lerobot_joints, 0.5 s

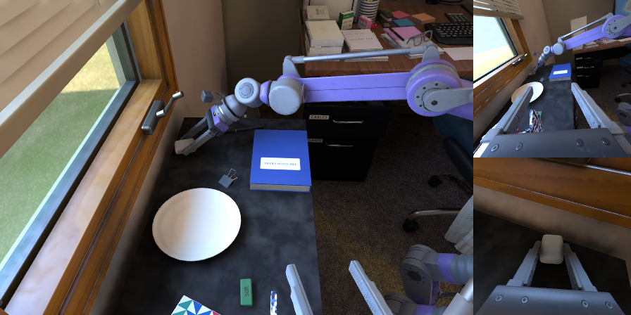R joints -19 71 93 39 39 125, 763 213 17, 52 63 -58, 77 -64 0, 45. L joints 74 17 136 83 115 72, 234 426 205, 72 -66 -23, -69 -71 -14, 80. Torso joints 234. Camera 171 661 632, 49 -55 -68, -77 -63 -5
{"right_j1.pos": -18.9, "right_j2.pos": 71.3, "right_j3.pos": 92.8, "right_j4.pos": 39.0, "right_j5.pos": 38.8, "right_j6.pos": 125.1, "right_grip.pos": 56, "left_j1.pos": 74.0, "left_j2.pos": 17.4, "left_j3.pos": 136.3, "left_j4.pos": 83.1, "left_j5.pos": 115.1, "left_j6.pos": 72.3, "left_grip.pos": 100, "t1.pos": 234.4}

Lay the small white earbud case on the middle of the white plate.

{"right_j1.pos": -19.4, "right_j2.pos": 67.7, "right_j3.pos": 91.9, "right_j4.pos": 38.5, "right_j5.pos": 38.5, "right_j6.pos": 125.8, "right_grip.pos": 50, "left_j1.pos": 74.1, "left_j2.pos": 17.4, "left_j3.pos": 136.3, "left_j4.pos": 83.1, "left_j5.pos": 115.2, "left_j6.pos": 72.3, "left_grip.pos": 100, "t1.pos": 234.4}
